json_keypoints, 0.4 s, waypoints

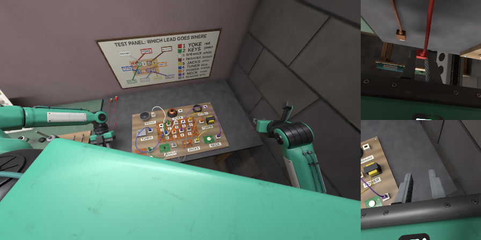R 499 -302 239, 70 0 -71, 10 -99 10, 30. L 238 461 56, -69 -30 -66, 40 -92 -1, 17. Base. Camera 122 16 737, 52 11 -85, 20 -98 0
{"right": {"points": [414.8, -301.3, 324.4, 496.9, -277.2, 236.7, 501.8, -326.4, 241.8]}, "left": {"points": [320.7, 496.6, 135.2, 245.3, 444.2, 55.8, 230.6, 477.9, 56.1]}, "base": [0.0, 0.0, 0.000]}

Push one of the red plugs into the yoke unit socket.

{"right": {"points": [414.5, -301.7, 324.4, 496.6, -277.4, 236.7, 501.5, -326.7, 241.8]}, "left": {"points": [353.2, 426.4, 294.1, 308.1, 396.3, 186.5, 300.1, 414.6, 186.6]}}
